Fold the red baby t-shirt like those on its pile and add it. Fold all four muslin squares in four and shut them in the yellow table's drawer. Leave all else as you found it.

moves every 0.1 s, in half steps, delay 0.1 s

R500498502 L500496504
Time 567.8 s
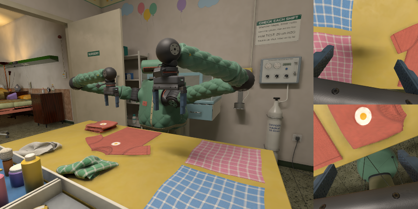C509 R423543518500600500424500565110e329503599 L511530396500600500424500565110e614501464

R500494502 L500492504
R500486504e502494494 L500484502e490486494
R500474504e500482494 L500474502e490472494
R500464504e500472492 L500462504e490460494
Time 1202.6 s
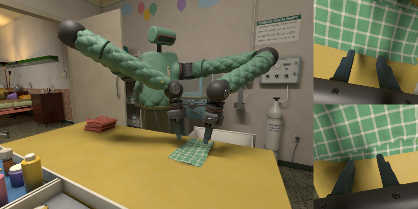C509 R528566426515598491450500414039e410448436 L553566411486599509551500586039e654471482

hold
hold
R502506502500502500500 L498504502500502500500
R506516500500504502500 L498514504
R508530500500504502500 L496528504498504498500
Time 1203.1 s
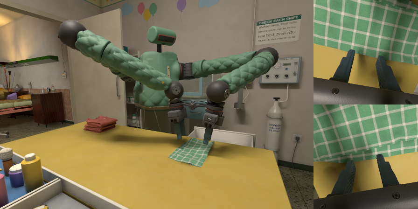C509 R528567426515599491449500414039e411448435 L552567411486599509551500586039e654471482

R508538500500504502500 L496536504
R504536498e524530486 L496536504e484526486
R502530500 L498530504e488522488
R502520502e508534490 L496522504
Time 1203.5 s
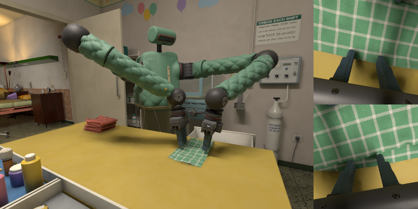C509 R530575425513599491447500415039e415452433 L552575411487599508553500585039e653475480

R500514504e498540492 L496514504
Re498532494 L498504502
hold
hold
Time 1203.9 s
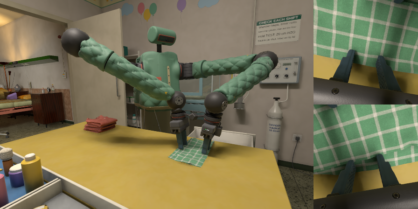C509 R530578425513599491447500415039e415457432 L552578412487599508553500585039e652477480

R500498502
hold
R500500502 L498500502
R500502502 L498502502
R500504502 L498504502
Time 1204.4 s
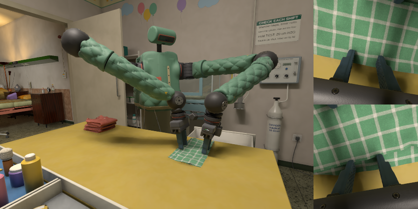C509 R530578425513599491447500415039e415457432 L552578412487599508553500585039e652477480

R500504500500500500494 L498504502500500500492
R500504502 L498504502
R500504502500500500493 L500504502
R500504502 L500504504
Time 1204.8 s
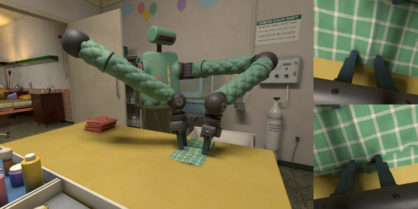C509 R530579425514599491447500415032e415458432 L551579412487599508553500585031e652477479

R500504500500500500493 L500506504500500500493
L500504502
R500504500500500500493 L500504502500500500493
hold
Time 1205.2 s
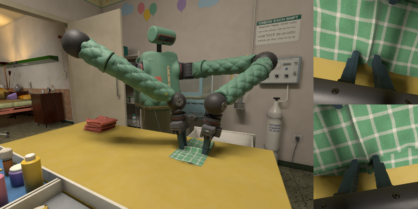C509 R530579425514599491447500415019e415458432 L551579412487599508553500585018e652478479

R498504502500500500493 L500506502500500500493
hold
R500504502500500500494 L500504502500500500494
R500504502500500500494 L500504502500500500494
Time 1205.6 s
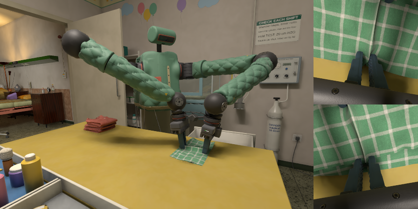C509 R530579425514599492447500415005e415458432 L551579412487599508553500585005e652478479

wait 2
R498502502
L500502502
R500504502
hold
L498504502
hold
R500502502
hold
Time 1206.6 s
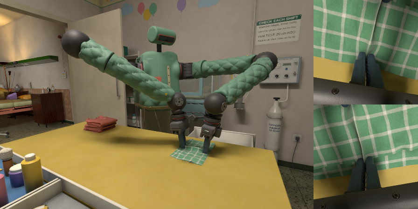C509 R530579425514599492447500415004e415459432 L551579412487599508553500585004e652478479

R500504502
hold
hold
hold
hold
hold
hold
hold
hold
R500502502 L500502502
hold
R500504502 L500504502
hold
hold
hold
hold
hold
hold
hold
hold
hold
hold
R500502502
hold
R500504502
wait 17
R500494502 L500496502
R500482502 L500484502
R500466502 L500468502500500500495
R500454504 L500454504
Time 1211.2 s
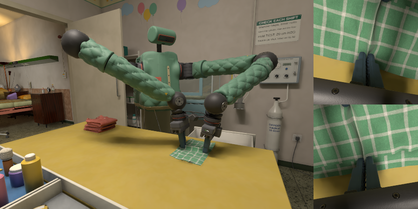C509 R530578425514599492447500415004e414458432 L552578412487599508553500585003e652477480

R500448506 L500448504
R500450504500498502500e502478506 L502450504e500484498
R504450502 L504450502e500482502
R508452502 L508452502e500484502
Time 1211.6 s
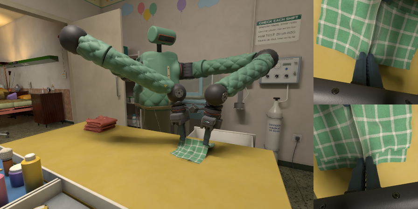C509 R530568425513599492447500415004e412453434 L552569412487599508553500585001e654473481

R508452504 L510454504
R510452504 L510452506500498500500
R512452506500498500500 L512450506
R516454506 L516452508
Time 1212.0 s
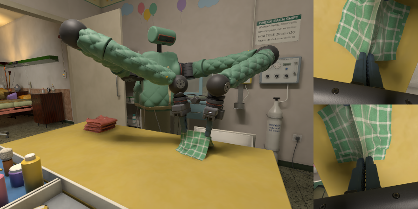C509 R532559425513599492448500415004e412447435 L554559412486599508552500585001e656468484

R518456508e516486500 L520458508500498500500e508486510
R522460508e522488498 L524458510
R528462512500498500500e528490496 L526462512
R532468514e530494494 L530466514
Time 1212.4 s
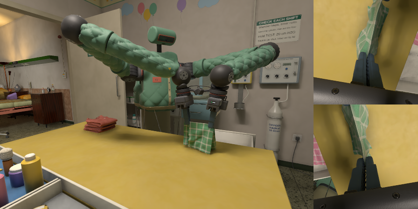C509 R536550427513599492449500414004e414442436 L558550414486599508551500586001e659463488

R530472514 L530472512
R526478512 L526478512
R518484508 L518486510
R512490506 L512488506
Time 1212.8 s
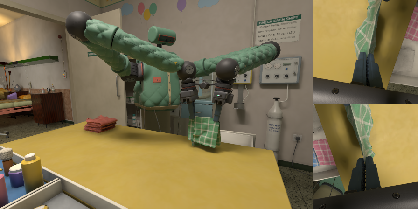C509 R542544429513599492449500414004e419439436 L564545416486599508551500586001e664461493

R504494504 L504492504
hold
L496498502500498500500
hold
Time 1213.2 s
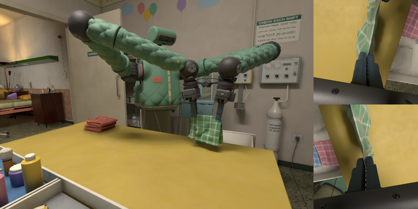C509 R544543429513599492449500414004e421439436 L566544417486599508551500586001e665461495

hold
hold
hold
R496498502
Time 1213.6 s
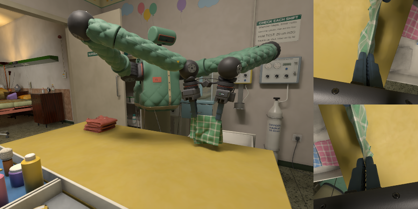C509 R544543429513599492449500414004e421439436 L566544416486599508551500586001e665461495

L496496502
R496496502
hold
hold
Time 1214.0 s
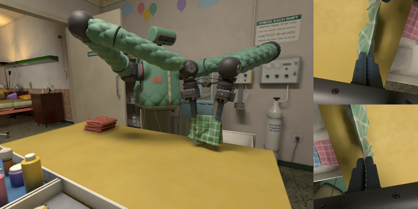C509 R544543429513599492449500414004e420439436 L566544417486599508551500586001e665461495

hold
R498498502
hold
hold
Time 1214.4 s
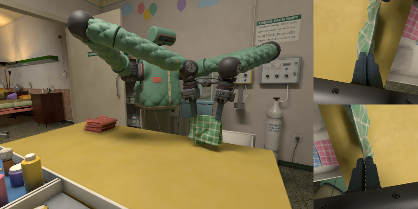C509 R544543429513599492449500414004e420439436 L566544417486599508551500586001e665461495

hold
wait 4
R508498508 L508496506500500498500
R520498514500500498500 L520496512502500498500
R536496520502500498500e538510490 L536496520
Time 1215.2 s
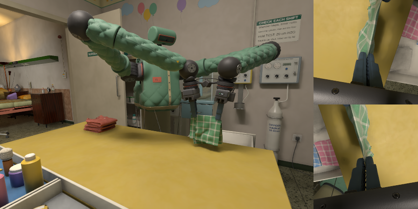C509 R545543430513599492449500414004e421439436 L566544417487599508551500586001e666461495

R546496523502498498500e548510487 L546496525504502498500e520504522
R550496527504498498500e552512487 L552496527504502498500e520502524
R550496527 L550494527504500496500
R548498529504500496500 L548498529504500496500
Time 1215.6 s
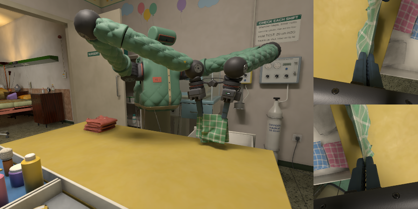C509 R554543434514599494450502413004e429439434 L575543421488599510551498586001e671460501

R546498531504498496500 L546496529506502496500
R544498531504498496500 L546496531506502496500
R546496531506500496500e548518491 L546496531506500496500e520504526
R548496533506500496500e548516491 L548496533504500496500e518502528
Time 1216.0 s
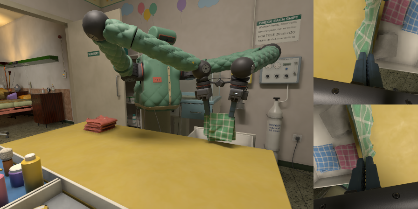C509 R564543440516599497451506413004e438441433 L586543427490599514552493585001e677461509

R546496533504498496500e546520491 L546496533504502496500e518504526
R544500533504498494500e544524491 L546498531506502496500e516506524
R544500531504500494500 L544500531506500494500
R544500531504500494500 L544500531504500494500
